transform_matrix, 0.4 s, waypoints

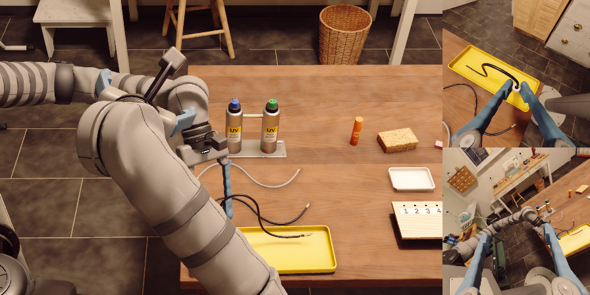R 345 -60 492, 42 76 -50, 70 -62 -36, 124. L 489 -36 100, -7 -65 -75, -99 11 -1, 16. Camera 108 -701 1059, 35 62 -70, 87 -49 1
right matrix: 0.579 0.702 0.415 0.345 0.200 -0.616 0.762 -0.060 0.791 -0.358 -0.497 0.492; gripper: 0.124
left matrix: -0.092 -0.994 -0.066 0.489 -0.748 0.112 -0.654 -0.036 0.657 -0.011 -0.753 0.100; gripper: 0.016

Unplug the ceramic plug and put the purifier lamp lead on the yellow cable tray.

right matrix: 0.579 0.702 0.416 0.345 0.200 -0.616 0.762 -0.061 0.791 -0.358 -0.497 0.492
left matrix: -0.153 -0.988 0.032 0.482 -0.902 0.126 -0.413 -0.029 0.404 -0.092 -0.910 0.059; gripper: 0.000
